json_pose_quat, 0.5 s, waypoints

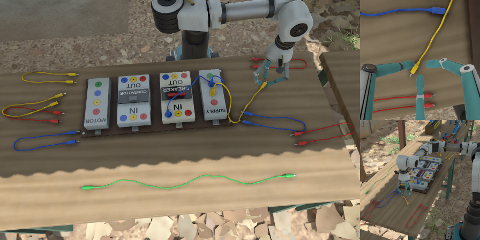R 535 204 78, -1 0 -100, -70 -71 1, 26, tips 0 -19 200, 17 10 200, -16 10 199. Base. Camera 1069 -156 876, -44 2 -90, 8 100 -2
{"arm": {"position": [0.535, 0.204, 0.078], "rotation": [0.002, 0.925, -0.380, -0.003], "gripper": 0.026, "thumb": [0.000, -0.019, 0.200], "index": [0.017, 0.010, 0.200], "middle": [-0.016, 0.010, 0.199]}, "base": [0.000, 0.000, 0.000]}

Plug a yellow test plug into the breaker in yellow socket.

{"arm": {"position": [0.511, 0.216, 0.011], "rotation": [0.002, 0.940, -0.342, 0.000], "middle": [-0.017, 0.010, 0.199]}}
